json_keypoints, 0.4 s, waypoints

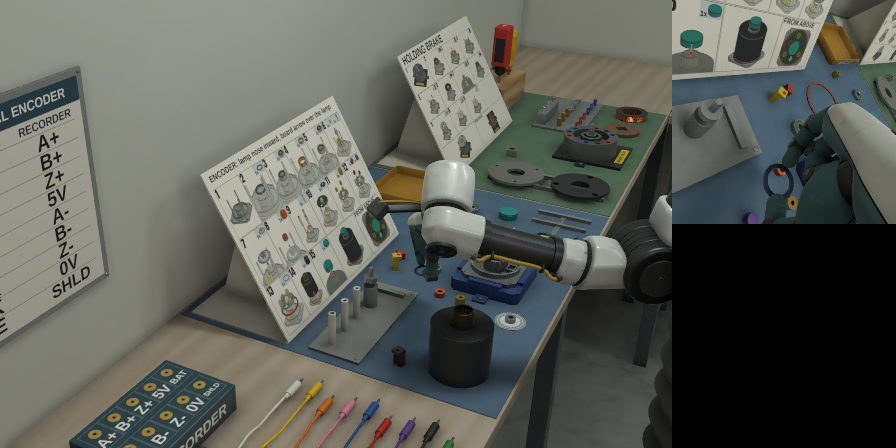R 442 -351 85, -8 -1 -100, 11 -99 0, 17, tips 17 21 107, 18 62 109, 7 44 65, -10 41 58, -22 41 52. Base. Camera 622 848 797, -2 -89 -46, -100 3 0
{"arm": {"points": [451.5, -349.6, 204.6, 440.5, -332.2, 84.9, 444.5, -368.8, 84.9], "thumb": [17.1, 21.1, 107.5], "index": [17.7, 61.7, 108.8], "middle": [6.6, 44.2, 64.7], "ring": [-10.3, 41.5, 57.6], "little": [-21.5, 41.0, 52.2]}, "base": [0.0, 0.0, 0.000]}

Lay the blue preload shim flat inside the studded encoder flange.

{"arm": {"points": [379.8, -405.1, 224.5, 360.1, -400.8, 105.7, 367.3, -421.6, 105.8], "thumb": [15.0, 24.1, 105.5], "index": [19.1, 55.4, 105.5], "middle": [6.5, 44.1, 65.2], "ring": [-9.5, 41.0, 58.2], "little": [-20.7, 40.2, 52.6]}, "base": [-0.1, 0.0, 0.000]}
